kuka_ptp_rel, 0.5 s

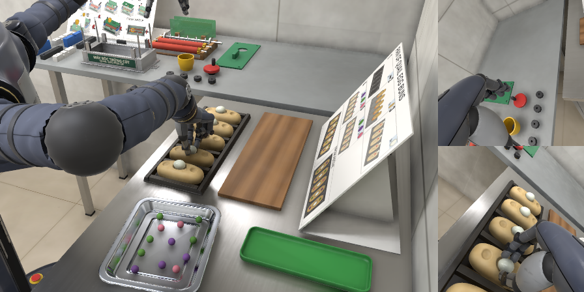R joints 122 53 -124 123 93 -38 15, 463 -135 48, -1 0 -100, 61 79 -1, 16, tips 15 29 124, 24 59 126, 6 62 125, -10 40 66, -21 39 59. L joints 105 60 -65 110 82 -99 46, 501 280 254, 0 0 -100, -100 0 0, 96, tips 15 12 123, 21 -106 124, 4 -106 125, -13 -107 122, -28 -104 102. Torso joints 635. Camera 291 -941 605, 24 79 -56, 96 -30 -1

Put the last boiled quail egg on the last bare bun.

R: PTP_REL {A1 2.32, A2 -0.24, A3 0.61, A4 0.84, A5 -1.60, A6 -1.95, A7 5.75}
R: GRIP(0.5)
R: SET_index({index_x -0.4, index_y 0.1, index_z 0.2})
R: SET_ring({ring_x 0.1, ring_y -0.1, ring_z -3.6})
R: SET_little({little_x -0.1, little_y 1.1, little_z -3.1})
L: PTP_REL {A1 -0.01, A2 0.05, A3 0.01, A4 0.02, A5 0.02, A6 0.01, A7 -0.02}
